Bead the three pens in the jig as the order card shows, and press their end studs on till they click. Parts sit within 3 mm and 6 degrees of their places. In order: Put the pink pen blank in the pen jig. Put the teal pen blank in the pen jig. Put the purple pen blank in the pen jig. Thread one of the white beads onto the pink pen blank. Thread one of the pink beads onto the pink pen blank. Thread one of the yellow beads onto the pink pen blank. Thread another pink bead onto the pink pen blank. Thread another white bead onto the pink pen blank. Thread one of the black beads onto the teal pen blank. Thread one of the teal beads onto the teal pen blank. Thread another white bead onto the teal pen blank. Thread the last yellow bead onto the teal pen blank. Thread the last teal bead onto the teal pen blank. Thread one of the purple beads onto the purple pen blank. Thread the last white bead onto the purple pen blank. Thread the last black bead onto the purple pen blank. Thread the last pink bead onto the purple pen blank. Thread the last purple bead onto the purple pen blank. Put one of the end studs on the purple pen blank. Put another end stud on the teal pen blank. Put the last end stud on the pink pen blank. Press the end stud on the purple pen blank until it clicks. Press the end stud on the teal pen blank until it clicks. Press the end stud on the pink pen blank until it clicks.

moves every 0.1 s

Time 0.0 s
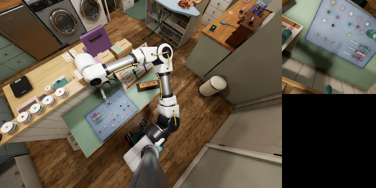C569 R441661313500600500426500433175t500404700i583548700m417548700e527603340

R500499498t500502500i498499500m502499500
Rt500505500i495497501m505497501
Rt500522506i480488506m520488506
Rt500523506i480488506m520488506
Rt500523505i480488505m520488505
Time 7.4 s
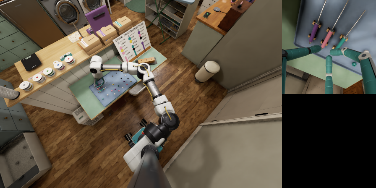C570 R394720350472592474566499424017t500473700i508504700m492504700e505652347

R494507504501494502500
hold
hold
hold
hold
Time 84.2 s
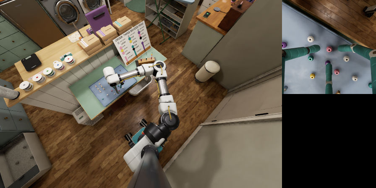C570 R442726344500600500427500431045t500471699i525515699m475514699e533655355

R500512498t500508500i493496500m507496500
R500517498t500501500i499499500m501499500
R500517499t500505498i493496498m507496498e501506500
R500514499t500502500i498499500m501499500
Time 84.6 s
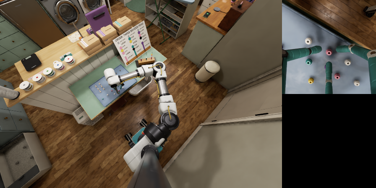C570 R442732344500600500427500431036t500475699i521512699m479512699e533657355

R500509499i497498501m503498501
R500504498t500502501i498499501m502499501
R500501498t500504500i497498500m504498500
Ri496497499m504498499
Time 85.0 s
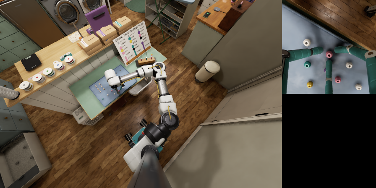C570 R442734344500600500427500431027t500480699i517510700m483510699e533658355

Rt500505499i492496498m507496498
Rt500505499i492496498m506496498
Ri495497499m504498499
Rt500502501i500500502m500500502
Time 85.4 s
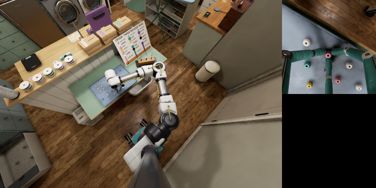C570 R442734344500600500427500431014t500485698i510506698m489506698e533658355

R500499499t500499501i500500501m500500501
Rt500502499i495497498m505497498
Ri496497498m505498498
Rt500505499i495497499m505498499
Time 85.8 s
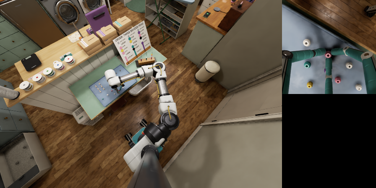C570 R442734344500600500427500431013t500485699i510506698m489506698e533658355

Ri495498499
R500497498m505497499
R500495499
R501488500t500503499i495497498
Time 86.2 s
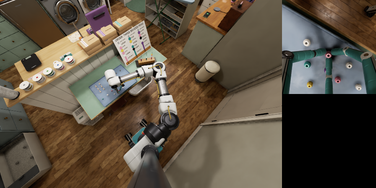C570 R442734344500600500427500431012t500487699i510506699m489506699e533658355

R503480502
R511473511
R520469522
R530470532t500504499i494497498m506497498
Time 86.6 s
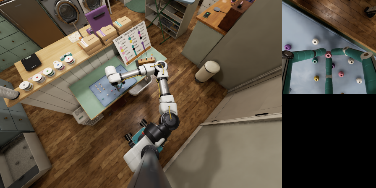C569 R444727347500600500427500431012t500486699i510506699m489506699e538654355

R536472538
R538473541e537488498
R539474542e535488497
R538474541
